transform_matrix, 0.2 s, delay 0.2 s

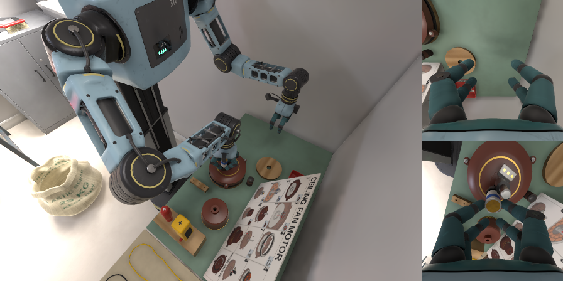R 340 -85 927, 0 0 -100, 94 33 0, 23, tips 18 -18 131, 19 21 131, -19 13 130, -19 -13 130. L 485 189 952, 0 0 -100, 18 98 0, 60, tips 18 38 131, 19 -39 131, -19 -38 131, -19 38 131. Base. Camera 475 -452 1583, -28 54 -79, 90 43 -2
right matrix: -0.331 0.943 -0.004 0.340 0.943 0.331 0.003 -0.085 0.005 -0.003 -1.000 0.927; gripper: 0.023; thumb: 0.018 -0.018 0.131; index: 0.019 0.021 0.131; middle: -0.019 0.013 0.130; ring: -0.019 -0.013 0.130
left matrix: -0.984 0.180 0.003 0.485 0.180 0.984 0.003 0.189 -0.002 0.003 -1.000 0.952; gripper: 0.060; thumb: 0.018 0.038 0.131; index: 0.019 -0.039 0.131; middle: -0.019 -0.038 0.131; ring: -0.019 0.038 0.131
base: 0.000 0.000 0.000

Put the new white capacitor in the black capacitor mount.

right matrix: -0.340 0.941 0.006 0.340 0.941 0.340 -0.001 -0.086 -0.003 0.006 -1.000 0.915; gripper: 0.008; thumb: 0.018 -0.015 0.130; index: 0.019 0.015 0.129; middle: -0.019 0.014 0.130
left matrix: -0.984 0.180 0.002 0.485 0.180 0.984 0.002 0.189 -0.002 0.003 -1.000 0.952; index: 0.019 -0.038 0.131; middle: -0.019 -0.037 0.131; ring: -0.019 0.037 0.131
